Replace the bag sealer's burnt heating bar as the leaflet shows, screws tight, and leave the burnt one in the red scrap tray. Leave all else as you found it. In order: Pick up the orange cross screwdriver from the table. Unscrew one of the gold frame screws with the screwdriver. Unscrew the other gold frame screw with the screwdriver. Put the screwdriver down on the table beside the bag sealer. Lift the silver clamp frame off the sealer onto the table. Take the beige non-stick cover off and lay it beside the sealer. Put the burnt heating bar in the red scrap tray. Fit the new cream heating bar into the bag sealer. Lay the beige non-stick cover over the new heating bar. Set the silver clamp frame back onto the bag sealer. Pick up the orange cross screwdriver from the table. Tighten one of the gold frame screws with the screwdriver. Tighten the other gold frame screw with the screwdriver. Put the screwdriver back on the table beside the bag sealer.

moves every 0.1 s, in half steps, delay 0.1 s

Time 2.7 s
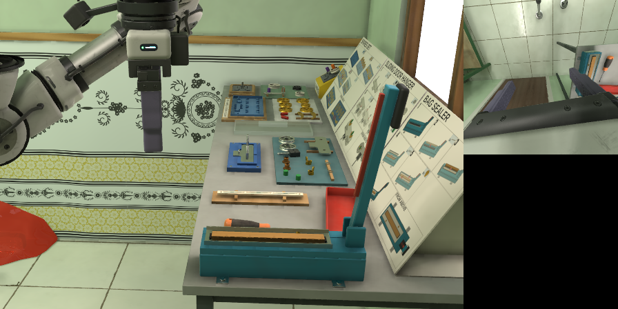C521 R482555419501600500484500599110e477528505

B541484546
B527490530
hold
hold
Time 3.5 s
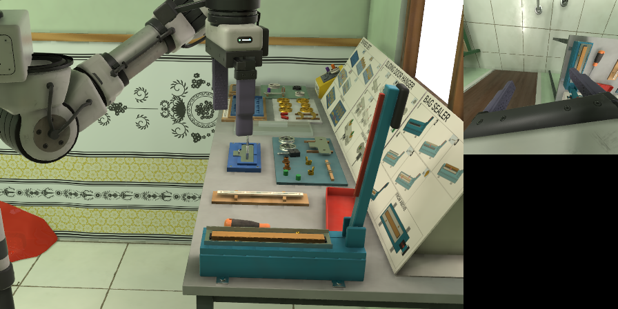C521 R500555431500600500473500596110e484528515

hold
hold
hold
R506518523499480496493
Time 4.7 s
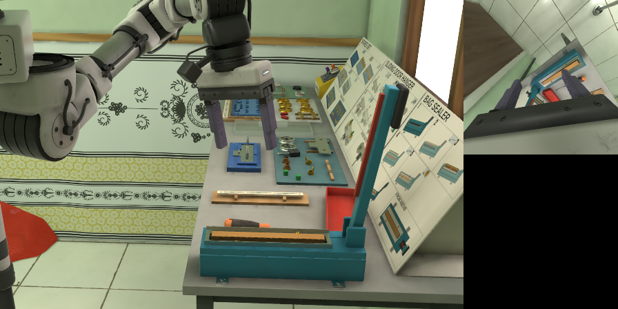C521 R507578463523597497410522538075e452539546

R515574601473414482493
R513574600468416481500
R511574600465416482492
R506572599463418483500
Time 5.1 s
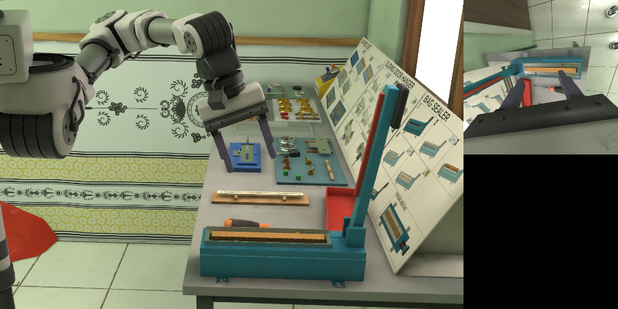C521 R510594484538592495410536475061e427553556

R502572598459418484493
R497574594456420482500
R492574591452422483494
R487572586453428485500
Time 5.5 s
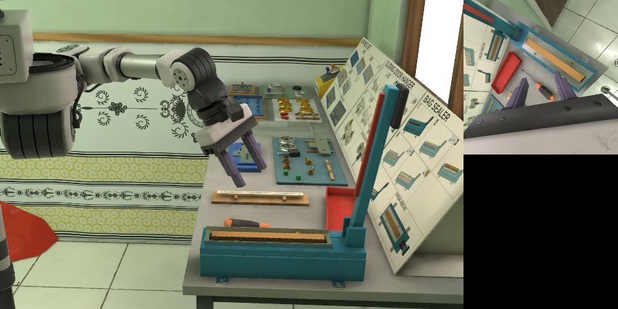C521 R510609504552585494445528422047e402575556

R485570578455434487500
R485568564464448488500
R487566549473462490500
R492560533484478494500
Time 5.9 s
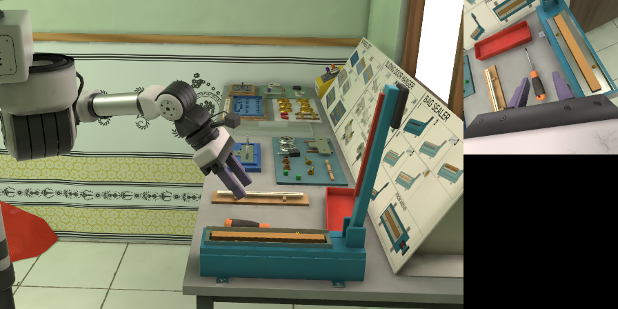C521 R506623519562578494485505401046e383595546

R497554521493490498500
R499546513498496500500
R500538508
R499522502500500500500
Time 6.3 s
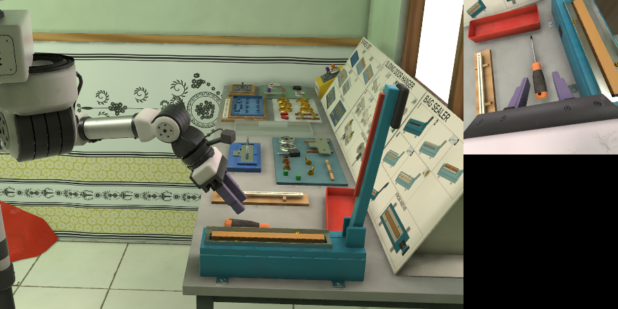C521 R506634523564577495493500400046e380601542

hold
hold
hold
hold
R502510510
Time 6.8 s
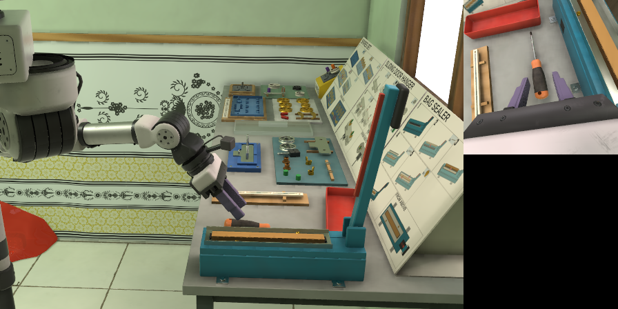C521 R506636523564577495492500400046e380602542

R502522518
R502526516
R501526506
R500534500
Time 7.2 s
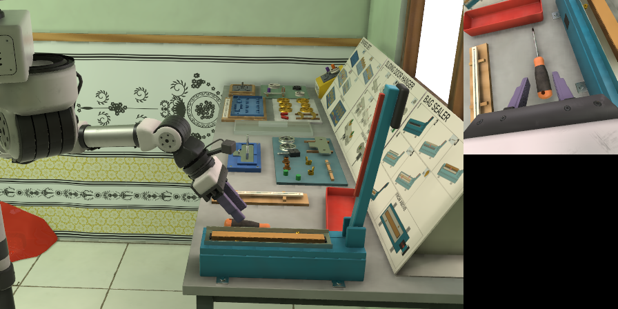C521 R506640526564577495492500400046e379603541

R500542500e496528484
R500538498
R500528500
R500520500
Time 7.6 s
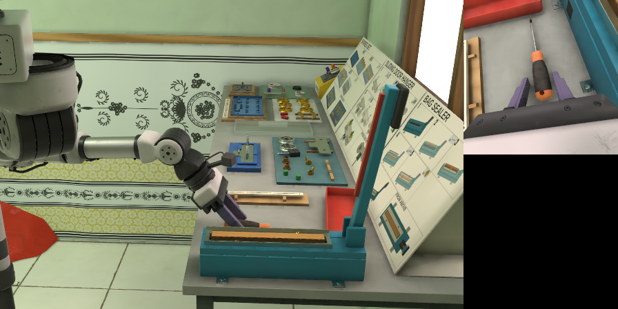C521 R506647525564577495492500400046e379608538

R500516500
hold
R500510500
hold
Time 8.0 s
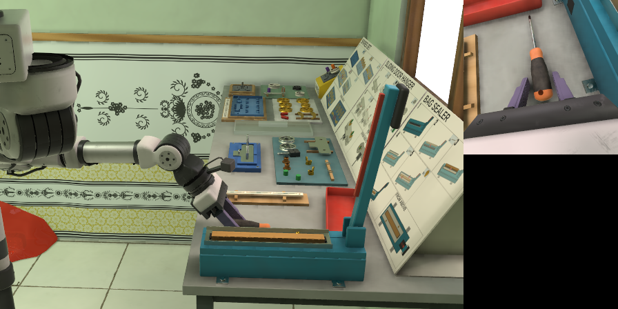C521 R506649526565576496492501400046e378608538

hold
R500506500
R500502500499500502460
R500502500499500502460
R500502500498500500460
hold
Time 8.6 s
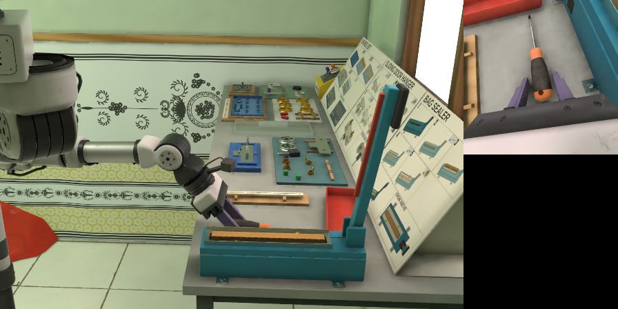C521 R506649526564576495492501400046e379608538

hold
R501502496499500502465
hold
hold
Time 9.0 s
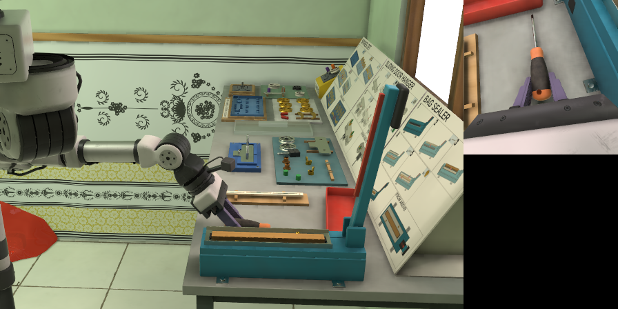C521 R506649526564577495492500400033e379608538

hold
R500486498
R500470498
R500454500501496504500
R502446500500492508500
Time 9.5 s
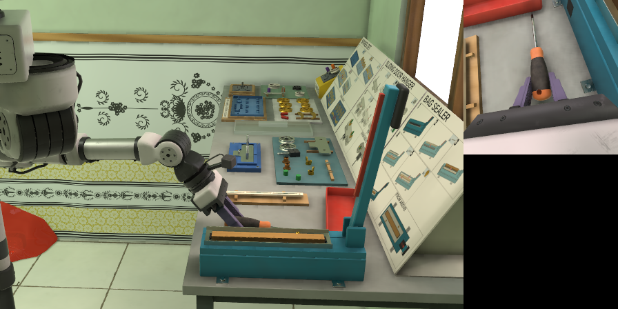C521 R506645526563577495492500400033e380605540

R502434500499484519500
R502424500498478532500
R501416498495468545500
R503414495493460553500
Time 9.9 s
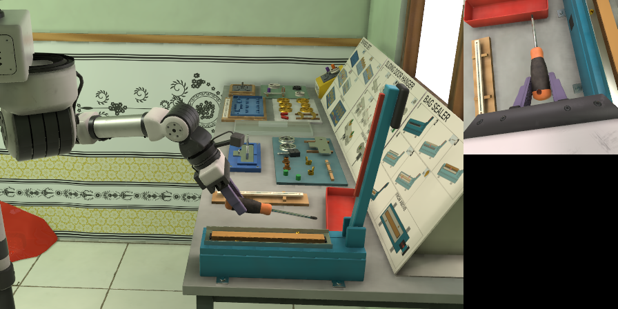C521 R506631525550586501505498400033e394592551

R503416495490454558500
R502418493486454559500
R502426491480454559500
R503432489475454558500e594374495
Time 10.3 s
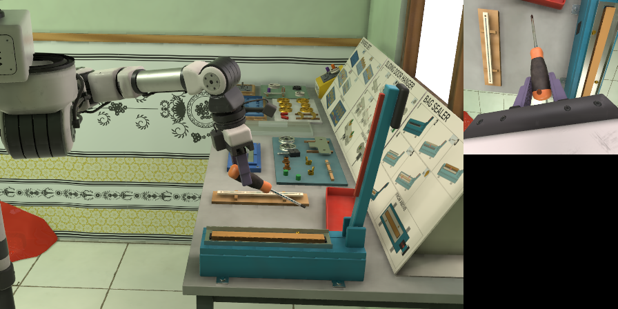C521 R506614524512599502537498407033e421571558

R503440489471452555500e573374486
R503444489466452552500e557394480
R505456486460452547500e550456485
R507466486457452544500e538476488
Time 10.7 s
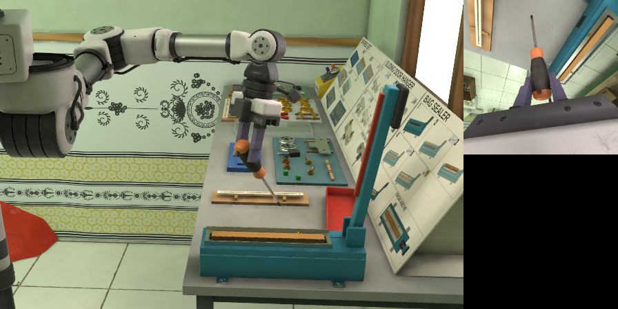C521 R507602521477595478566498424033e434551555

R507482486454452540500e526500496
R507496486454454536500e513526503
R507516486454458530500e502554510
R507530488458464523500
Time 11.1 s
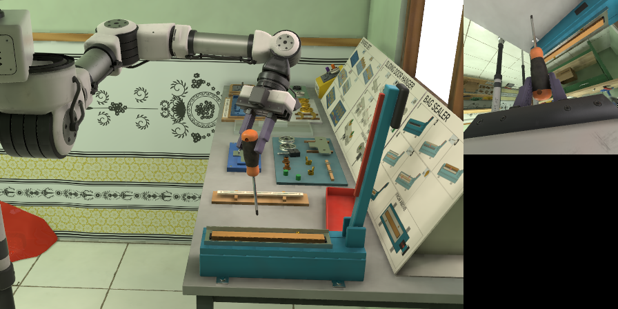C521 R509599518467573441587499450033e438556555

R506538492469474516500
R504540493480482511500
R503538495
R500534498496496501500
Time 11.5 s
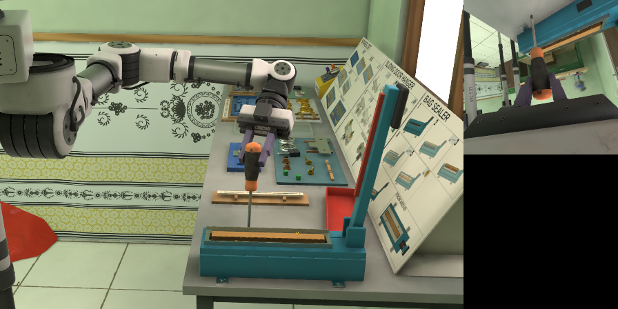C521 R510606516472556422594500466033e437566556

R500522500
R498516500
R500518500
hold
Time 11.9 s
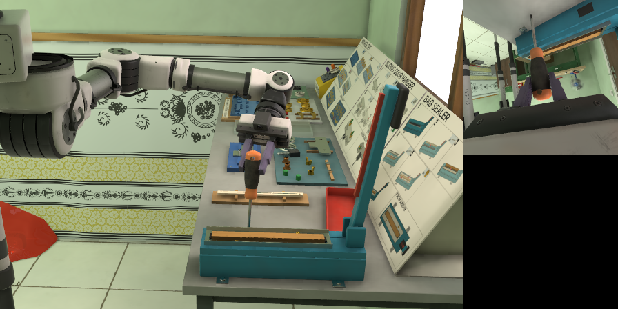C521 R510609516473555421594499467033e437567556

hold
hold
R498512490508500500506
R494508483514500497500
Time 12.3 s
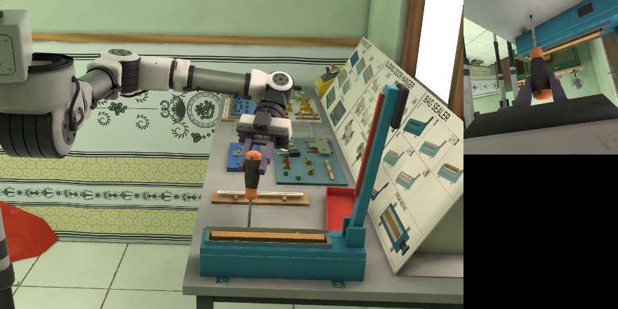C521 R510609516473555421595499467033e436567556

R490504478517502496500
R490502476519502495500
R490500476517502496500
R491500480517500496500
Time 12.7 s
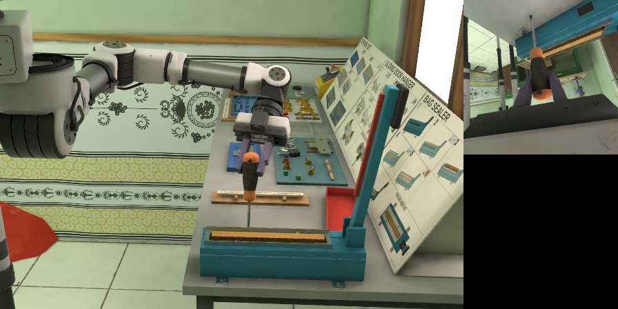C521 R508608511475565428594499467033e433562556

R496502491523500494500
R500504500531500490500
R501506504542500485500
R501506506549500481500
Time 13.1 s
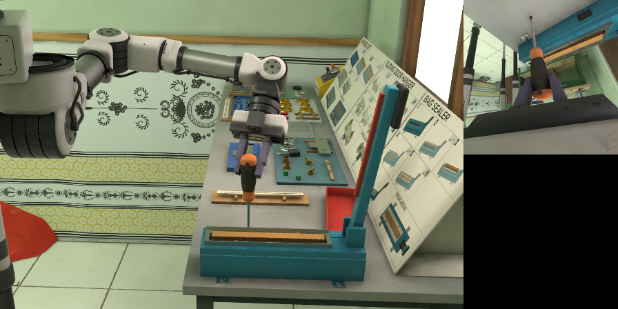C521 R508609510480580443594500467033e431553555

R501504506553500480500
R501500506553500480500e486442485
R501500504548500484500e491466490
R501500504536500487500e495490497
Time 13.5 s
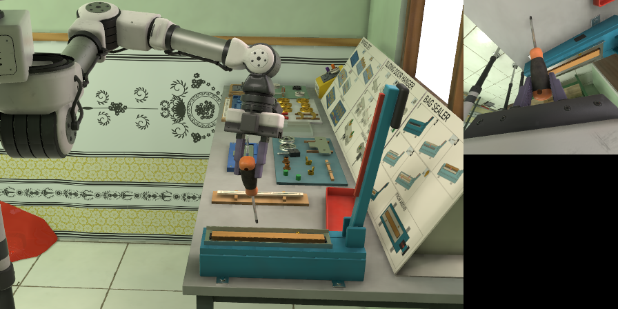C521 R508610511491597476594500467033e428541553

R500500502521500493500
R500500500
hold
hold
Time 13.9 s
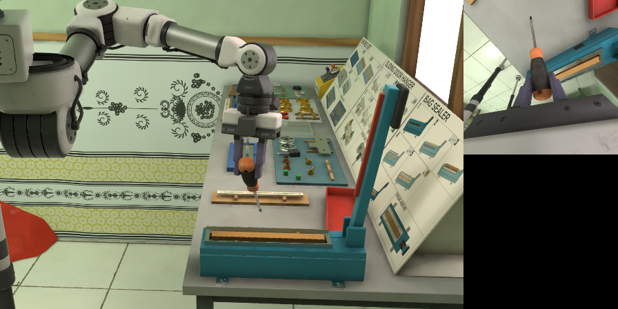C521 R508610512494599485594500467033e428541552

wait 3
R500502500
R500506500
hold
hold
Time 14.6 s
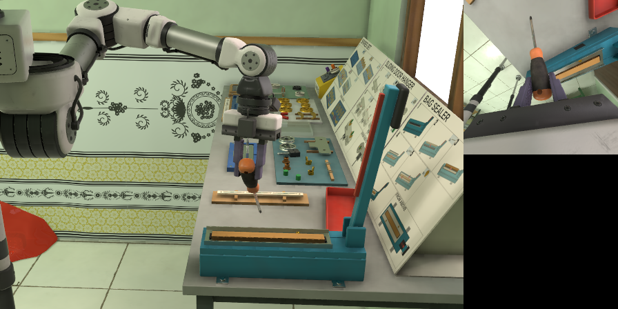C521 R508611512494599484594500467033e428541552

hold
R500502500
R500504500
R500504500
hold
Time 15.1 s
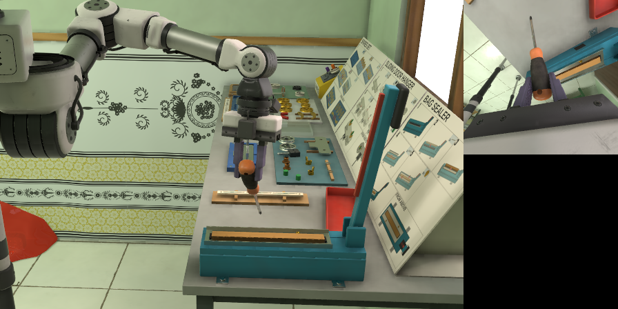C521 R508611512494599485594500467033e428541552

hold
R500502500
R500506500
hold
hold
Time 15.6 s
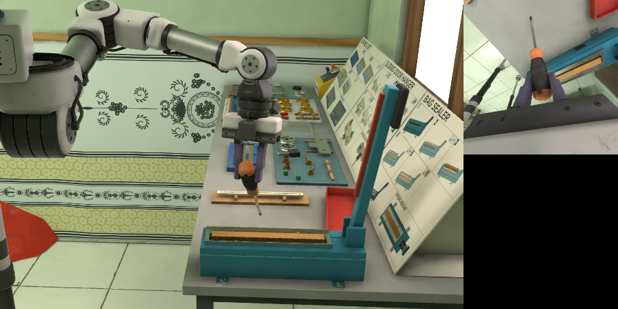C521 R508612512494599484594500467033e428542553

hold
R501490504486500503490
R502480508469500510500
R505474511454500516500
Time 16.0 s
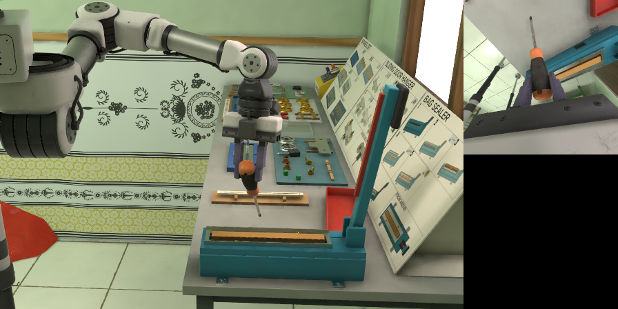C521 R508610512492596475594500467033e428545554

R505476511447500520500
R505484511443500520500
R505492511443500520500
R504500509447500520500
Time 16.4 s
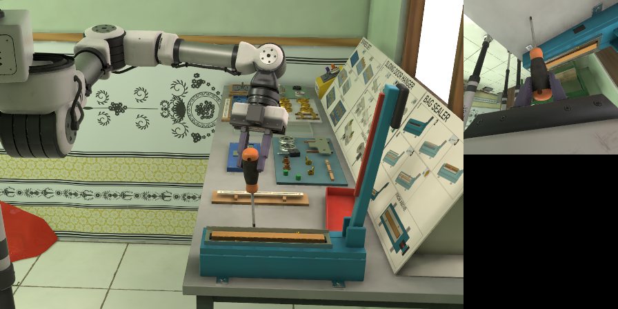C521 R509607515480578441594500467032e431558556

R504506509455500518500
R504512507468500512500
R503514503481500507500
R500514500
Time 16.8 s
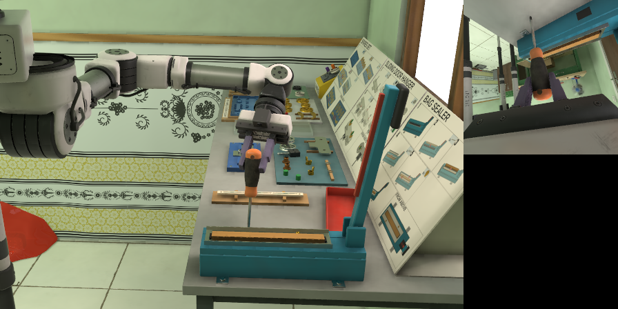C521 R510608516473559424594500467032e436569556

R498512500
hold
R500512500
hold
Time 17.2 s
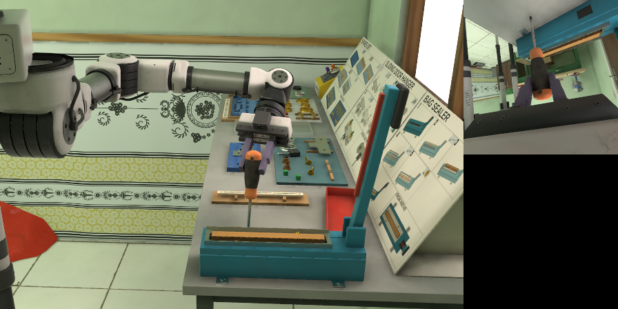C521 R510609516473557423594499467032e436570556

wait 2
R500510498502500501506
R500508498504500501500
R500510498516500496500
R498512500529500491500
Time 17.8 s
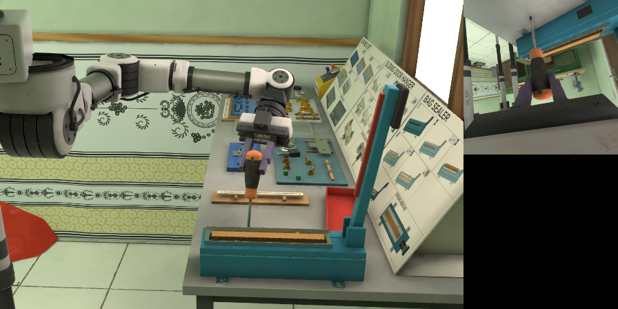C521 R510609516474559424594499467033e436569556

R499514502540500486500
R499514504548500484506e479448499
R501512506554500484500e481444497
R501510506553500482500e480434493
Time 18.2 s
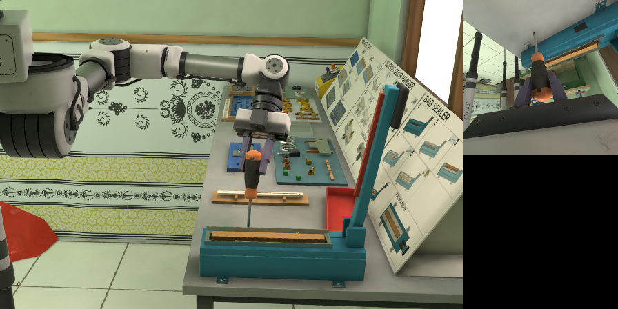C521 R510610517481581445594499467033e431559556

R500508506553500482500e483432490
R500508506551500483500e484432487
R501506506546500484500
R501504504536500489500
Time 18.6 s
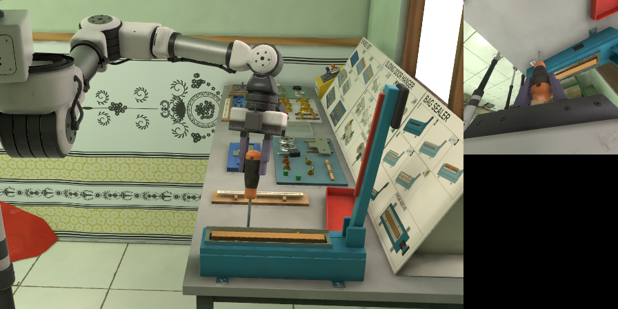C521 R510611518492597475594499467033e428546554

R501502504521500495500
R500502502510500498506
hold
hold
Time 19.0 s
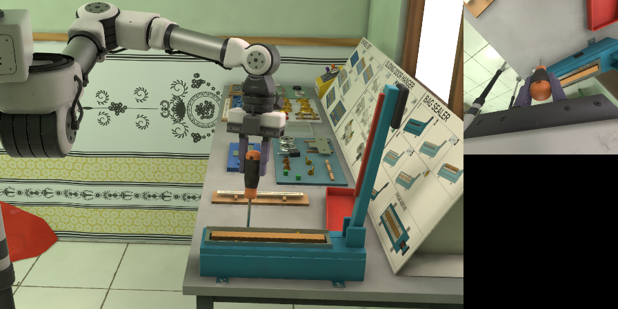C521 R511611518495599484594500467032e428543553

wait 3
R500504500
R500506500
R500508500
hold
hold
R500506500500500500490
hold
R500504500
R500498500
R500478500
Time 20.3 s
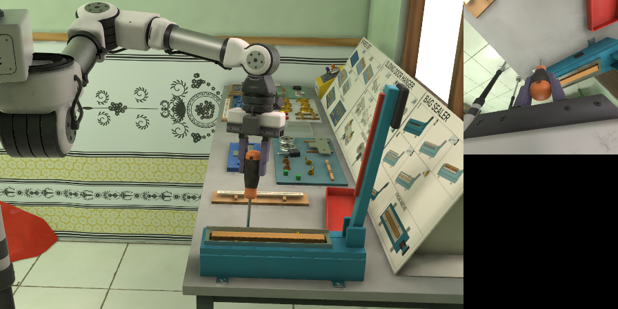C521 R511611518495599484594500467032e428543553

R500452500
R500428500e496496499
R500420500e498502500
R500430498500502500500e501496498
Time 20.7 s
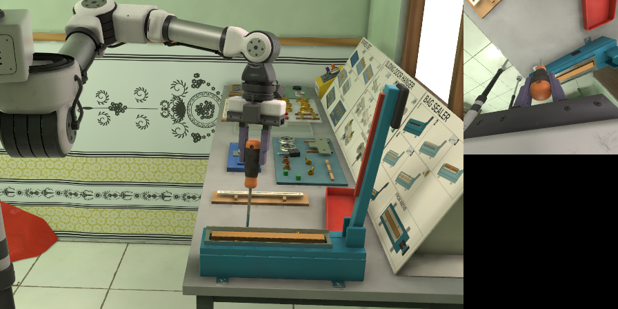C521 R510601518495599485594500467031e427541553

R498444492502504500500
R494454477504510499500
R490460461505518497500e510496498
R484468438507530496500e519514503
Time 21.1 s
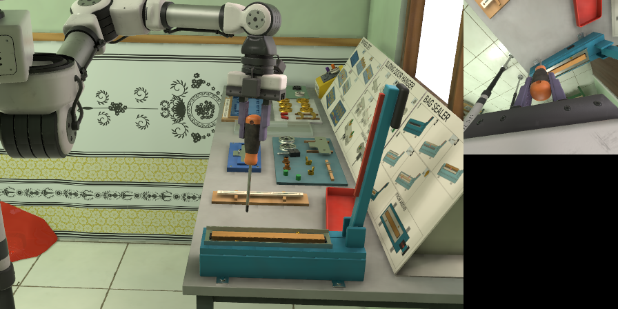C521 R510589515495599487593500463031e427538551

R480478420509538494500
R478488411511542493500
R477496409511542493500
R478500419509538494500
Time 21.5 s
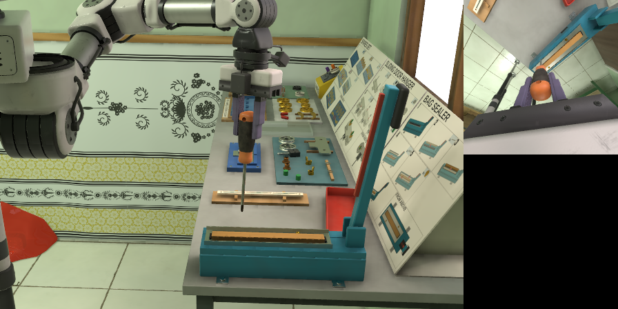C521 R506585499497600495580499440031e433537550

R481500435507530494500
R490500461503518497500
R496500484
hold
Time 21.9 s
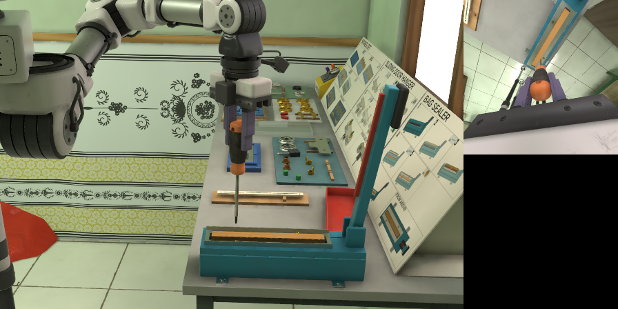C521 R503586488500600500567500426031e437535549

hold
hold
hold
R500500498500528500500
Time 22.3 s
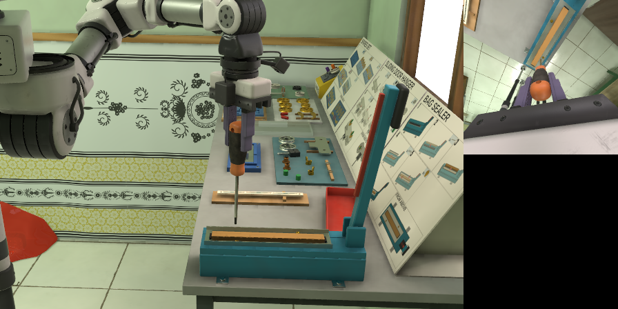C521 R503586488500600500568500426031e437535549

R500500498500558500500
R499500496500584498500
R500500498500600498500e526556514
R497502497500610500500e521540509
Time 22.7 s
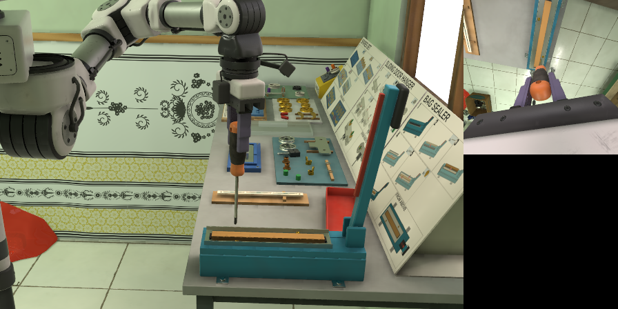C521 R503586487500600500521500402031e440543551

R497502497500612500500e513522503
R497502497500612500500e504504499
R499500496500612500500e504506501
R500500498500612500500e501494498
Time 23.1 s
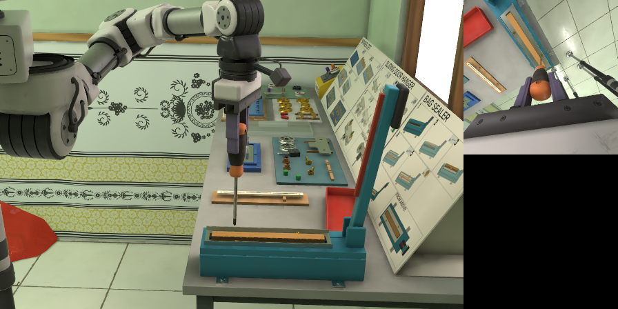C521 R502586487500600500446500416031e442546551

R498500499500612500500e500500500
R498500499500612500500e496496501
R497502497498612500500e504508501
R499500496498612500500e500502502
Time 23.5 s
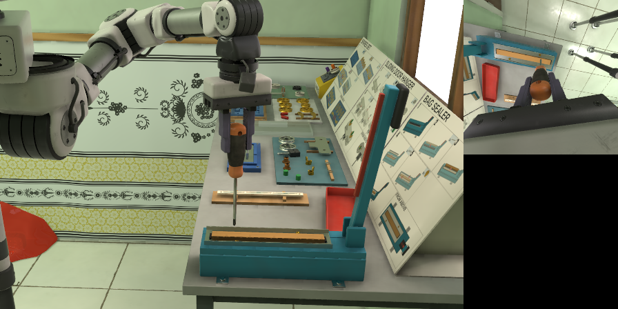C521 R502586486500600500402500479031e442546551

R499500496498612500500e498496500
R497500497500612498500e500500500
R497500497500612498500e500496498
R498502499500614500500e500500500
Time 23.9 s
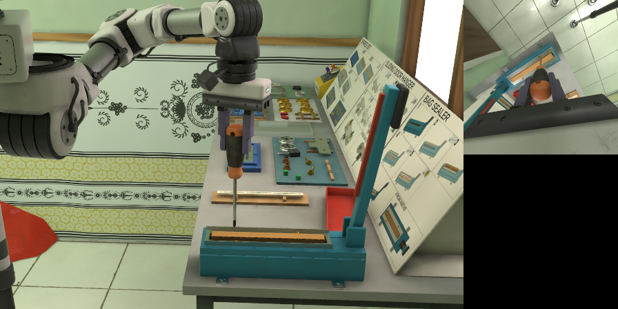C521 R501586486500600500416500555031e442546552

R500502498500612500500e501496498
R499500496500612500500e506506500
R497500497500608500500e502500500
R498500499500596500500e500504502
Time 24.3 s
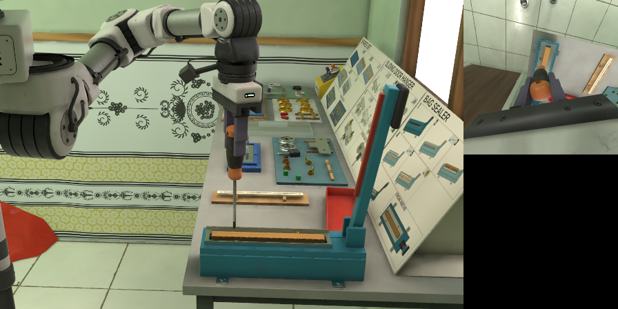C521 R501587485500600500479500598031e443546551

R498500499500576500500e492488500
R500500498500544500500e493484498
R500500500500518500500
hold
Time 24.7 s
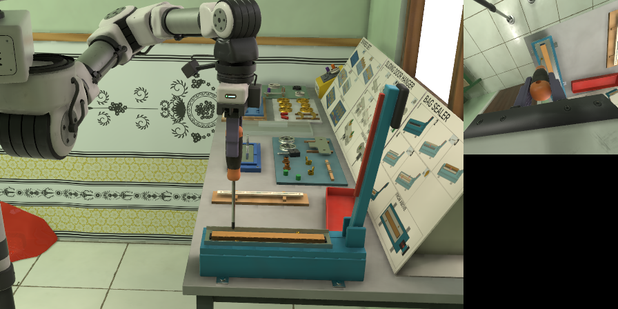C521 R501587485500600500515500599031e442545551

hold
hold
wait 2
R507514502
R511528503
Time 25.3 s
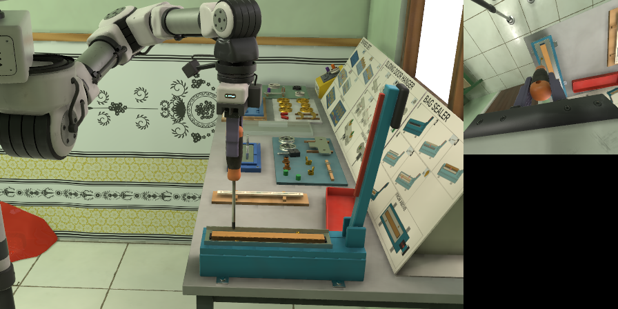C521 R501588485500600500515500599031e442545551

R509532504
R504524501
R500520500
R500518500500492498500
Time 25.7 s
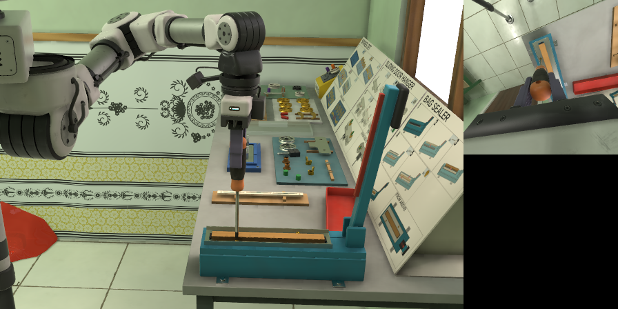C521 R503593485500600500515500599031e443548552

R500512500500452500500
R500506500500406500500e483454490
R500506498500380502500
R500506498500374502500e490468492
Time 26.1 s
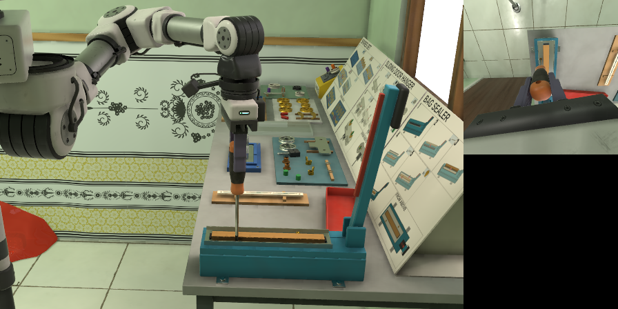C521 R503594485500600500463500593031e440541550

R500506498502374501500e497482495
R502506500500374502500e502500500
R502506500500374500500e502504500
R502506500500374500500e502502500
